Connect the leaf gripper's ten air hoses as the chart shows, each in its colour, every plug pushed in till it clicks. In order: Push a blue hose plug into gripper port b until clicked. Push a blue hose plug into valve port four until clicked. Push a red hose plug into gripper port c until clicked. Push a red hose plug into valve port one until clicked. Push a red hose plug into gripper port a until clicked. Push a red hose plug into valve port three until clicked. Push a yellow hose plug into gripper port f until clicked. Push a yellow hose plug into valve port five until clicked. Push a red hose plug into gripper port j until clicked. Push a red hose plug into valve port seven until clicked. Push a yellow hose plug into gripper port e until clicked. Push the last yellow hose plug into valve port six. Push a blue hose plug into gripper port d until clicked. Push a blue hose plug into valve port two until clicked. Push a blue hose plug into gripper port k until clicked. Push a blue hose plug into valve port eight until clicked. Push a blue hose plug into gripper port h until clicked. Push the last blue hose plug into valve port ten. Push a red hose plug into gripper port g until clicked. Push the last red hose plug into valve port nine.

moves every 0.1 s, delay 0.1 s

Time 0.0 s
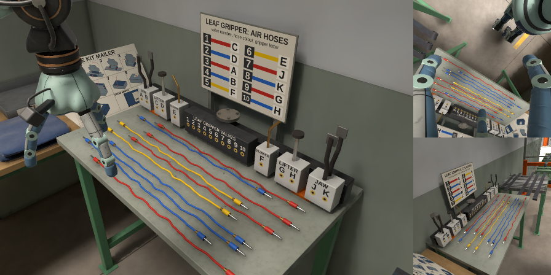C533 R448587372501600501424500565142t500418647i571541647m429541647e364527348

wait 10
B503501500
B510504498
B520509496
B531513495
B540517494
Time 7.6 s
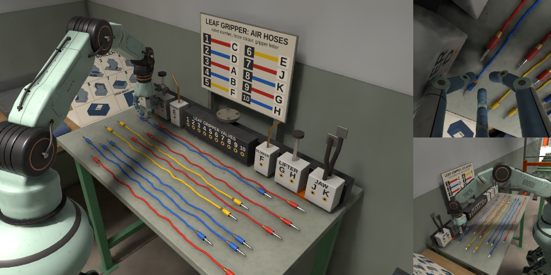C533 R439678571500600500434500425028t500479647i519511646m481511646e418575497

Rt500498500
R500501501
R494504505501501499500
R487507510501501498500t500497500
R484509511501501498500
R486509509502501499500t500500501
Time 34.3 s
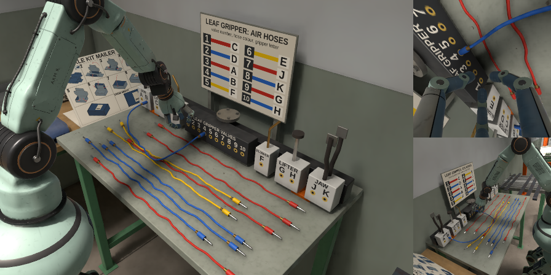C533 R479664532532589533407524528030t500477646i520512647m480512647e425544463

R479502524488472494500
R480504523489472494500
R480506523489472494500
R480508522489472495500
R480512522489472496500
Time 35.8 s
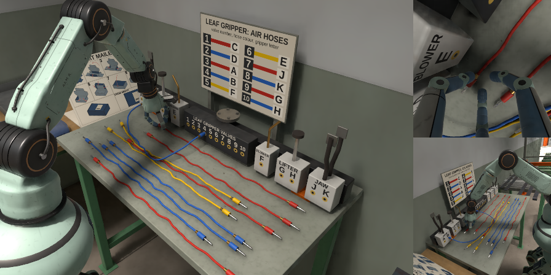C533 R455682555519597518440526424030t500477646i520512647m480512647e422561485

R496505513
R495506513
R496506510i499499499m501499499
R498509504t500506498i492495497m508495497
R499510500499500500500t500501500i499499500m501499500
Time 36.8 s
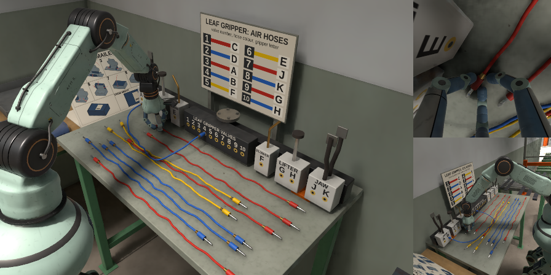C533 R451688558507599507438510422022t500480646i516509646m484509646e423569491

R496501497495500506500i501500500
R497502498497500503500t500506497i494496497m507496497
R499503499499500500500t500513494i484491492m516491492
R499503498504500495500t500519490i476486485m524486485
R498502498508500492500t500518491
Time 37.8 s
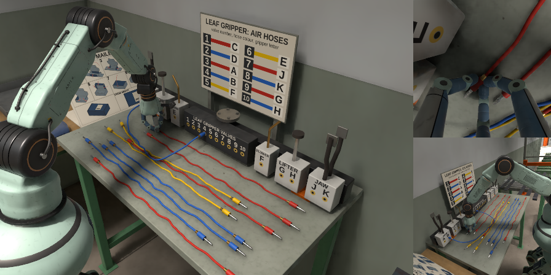C533 R449688556509599509439512422007t500484645i508507643m495506642e422568491

Rt500519490i487486490m507487493
Rt500520489i486486488m508486492
hold
Ri487486489m507486493
hold
R500499500
R499488499501504500500t500520488i488485489m506485493
R497476498502510500500t500519489i491487491m503487495
R495470497502519502500t500515492i496489495m497489498
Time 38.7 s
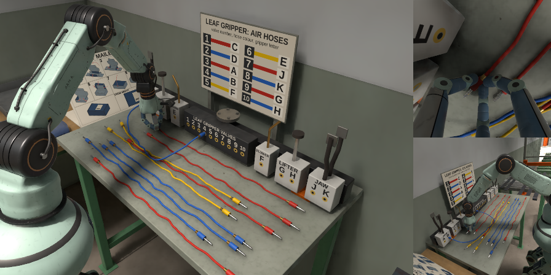C533 R449685556510599509435513425007t500484645i508506643m495506642e421566490

R493471499501527503500
R490477504501531504500t500518490i495488494m498488497
R487483509500532504500t500521488i492487492m502487495
R485488512500532505500t500523487i490486491m504486494
R484493513499532505500t500523486i490485490m505485493
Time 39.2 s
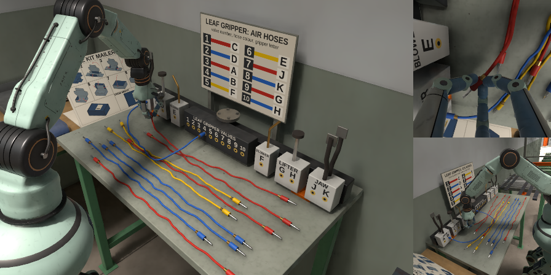C533 R443672558508599507406509468007t500483645i508506643m493505643e418559485

R483496515499532504500t500522487
R483499517499532503500t500521488m504485494
R484502518498532503500
R487504520499531503500
R495508520499529503500
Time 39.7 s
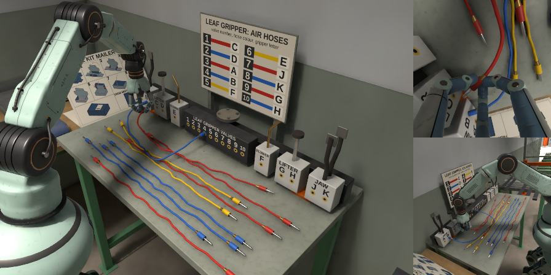C533 R434671566503600501404502528007t500483645i508505643m494505643e414565491

R502512518499526502500i491485491m502485494
R508513515500518501500t500519489i494486493m500487496
R510512512501510500500t500515492i498489496m497490499
R506507506501504500500t500516492
Rt500519489
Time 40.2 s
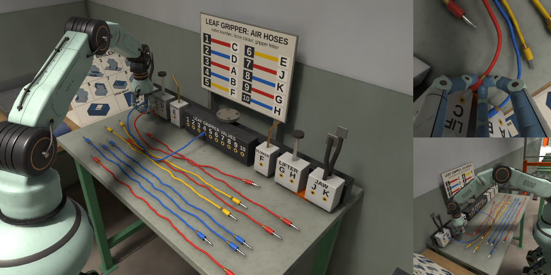C533 R436677574501600500419500559007t500483645i508505643m493505643e416576498

R501500500
hold
R500500500
R500499500500501500500
R500498502499501501500
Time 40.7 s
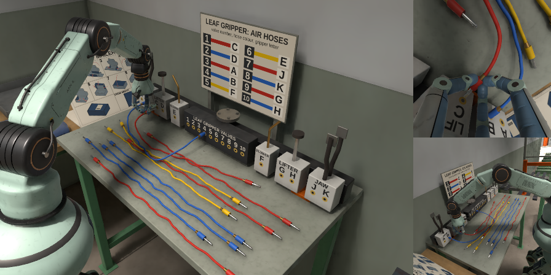C533 R436677575500600501419500559007t500483645i508505643m493505643e416577499

R501498504498501502500
R502499505
R503500504
R504500504
R504499504
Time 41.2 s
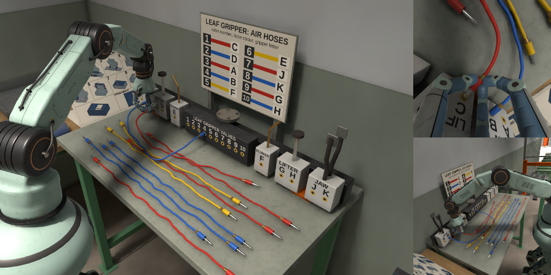C533 R437677576499600499420500560007t500484645i508505643m493505644e417580500

R504500504501500499500
R503500504503500497500
R502500503505500495500t501519490m499489497
R502499502507500492500t501520489m499489496
R503500502510500489500i496488495m500489496
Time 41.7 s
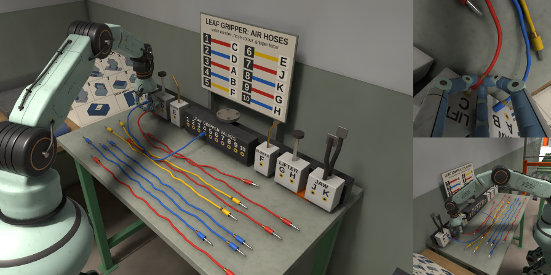C533 R439677578504600504420501560008t500484645i509505643m492505644e417579500

R503500503512500488500t500516493i485491490m515490489
R502499503508499492500t500517491i482490487m518489486
Rt500518491i481488486m519488485
R501500502501500499500t500513493i485490489m512490490
R501500502t500509496i490492493m506492495
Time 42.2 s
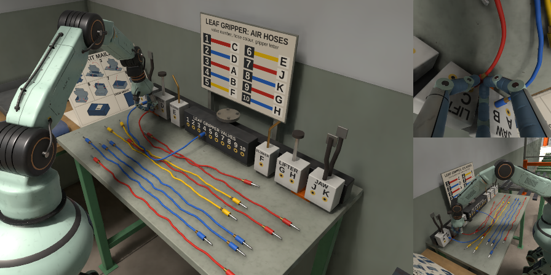C533 R440676579517597516420504560004t500488644i508507644m496506642e413571496

Rt500504499i493495496m501496499
Rt500500501i497497498m496502502
Rt500498501i500498499m494504503
R501502500501500499500t500496501i503500500m492505504
R500501499502501497500t500492502i507503502m489506505
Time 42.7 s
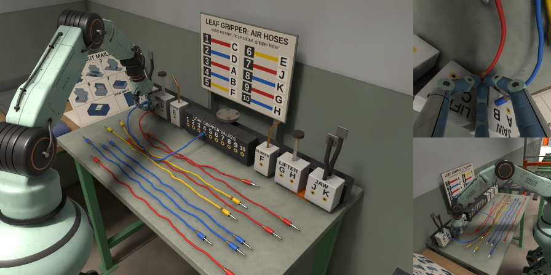C533 R440676580518597517420504560004t500488644i509506644m494504642e413571496

R499501498504501496500t500490503i510505503m488507504
R498501498505500496500t500491502
R498500498505500496500t500495501
R499501498504500496500
R499503498504500496500
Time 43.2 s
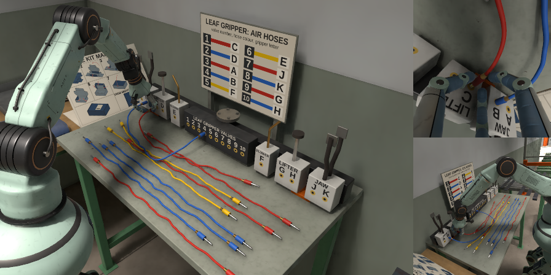C533 R440676579525594524421505561029t500477647i519511646m481511647e412567494

R498503498504500495500t500505500i496498500m504497500
R497503497505501495500
R497503497506501495500t500505500i496497500m504497500
R498502498504500496500t500505500i496497500m505498500
Rt500505500i496497500m505498500
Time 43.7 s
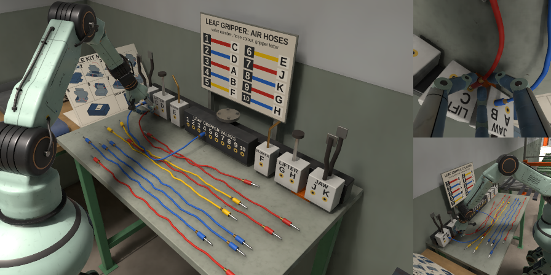C533 R439678578533589532422506563020t500482647i515509647m484508647e409565493

Rt500500499i495498500m505498500
Rt500499500i495497500m503498500
Rt500502499i498499499m502499499
Rt500515494i485491490m515491490
Rt500526486i473484478m528483478
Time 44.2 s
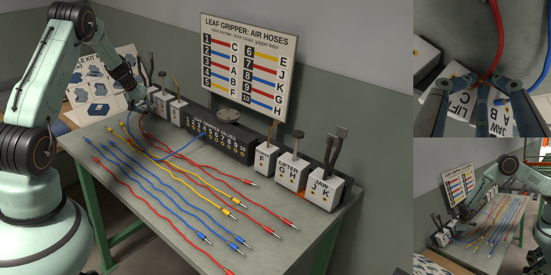C533 R439678578534588533422507562013t500482647i511507647m489507647e409565493

Rt500532479i466480467m534479468
Ri470480471m529480472
hold
R500500501
R502500504
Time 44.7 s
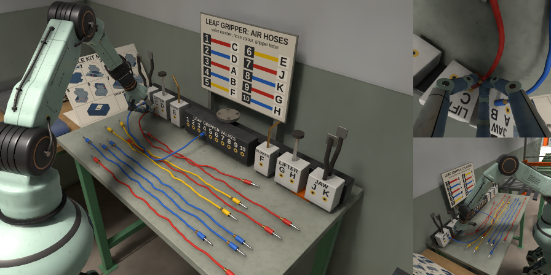C533 R439678578534588533422507563005t500484646i504506644m496507643e409565493

R505500507501500501500
R506500508501501501500
R507499509501501501500m526480474
R508500510501501501500
R509500511502502500500
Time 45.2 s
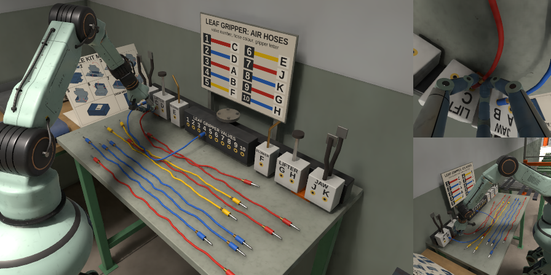C533 R441678579533589532424505564004t500485646i505506644m498507642e410566494

R509501510
R508500509501500500500i472481472
hold
R507500508
hold
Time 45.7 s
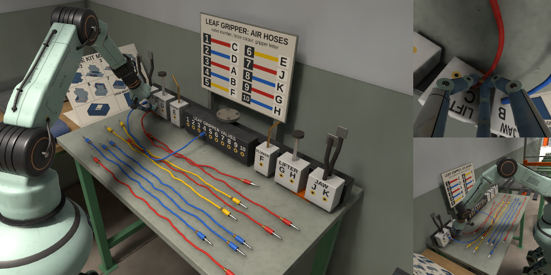C533 R442678581533589532425504566005t500485646i507506644m498507642e411568495

hold
R501501503
R497501499
R497501498
Rt500530480i472481473m525481475
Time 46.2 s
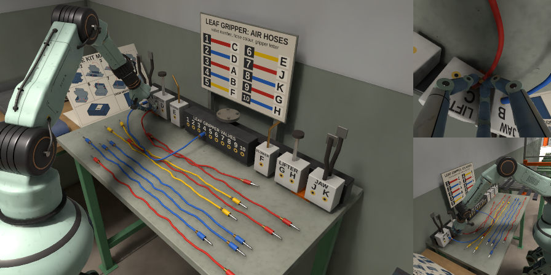C533 R442678581534588533425504566005t500485646i506506644m498507642e410567494

R499500500500500500500t500523486i480486482m517486484
Rt500506496i498496496m499497498
Rt500494500i513504503m485505504
R498500499t500493501i516506504m482507505
R497500497t500493501i517506504m484505505
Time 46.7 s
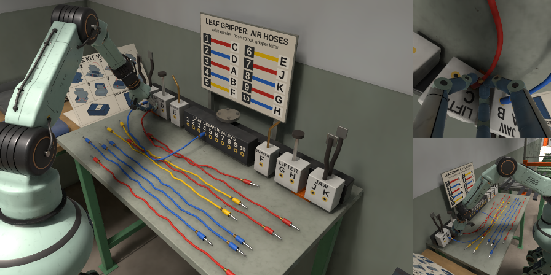C533 R442678581534588533425504566014t500481646i510507644m491509644e410567494

R497499497t500496501i508504502m492502502
R497499497t500499500i502501500m497499500
R497498496t500501500i498499500
hold
hold
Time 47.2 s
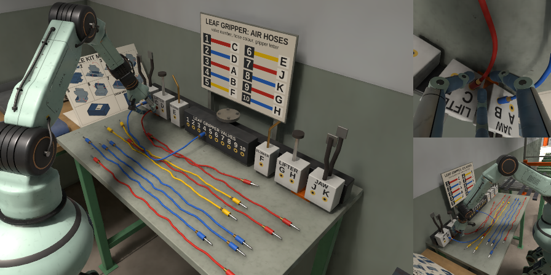C533 R440677579534588533425504566031t500477647i521512647m480511647e410565493

hold
R496487495
R495474487501500500500
R507472473500503501500
R523478460497507502500
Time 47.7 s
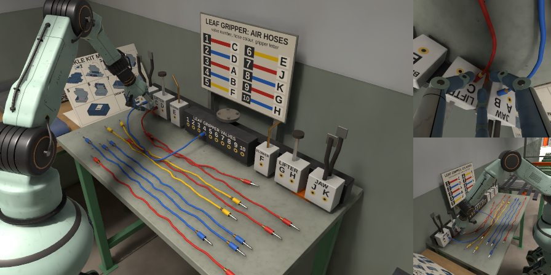C533 R439670575534588534425503567030t500477647i520511647m480511647e409560490

R533486456495511503500
R537493456495513503500
R539497456495514503500
R540497456494515504500
R540498456495516505500
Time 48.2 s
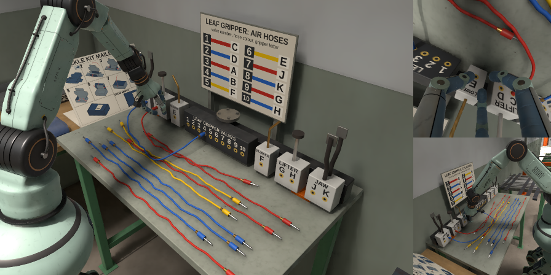C533 R458665551534592519441505581030t500477647i520511647m480511647e415551477

R540499457496516505500
R540500457496517505500
R540501458496517506500
R541501457497517506500
R540501457498517506500
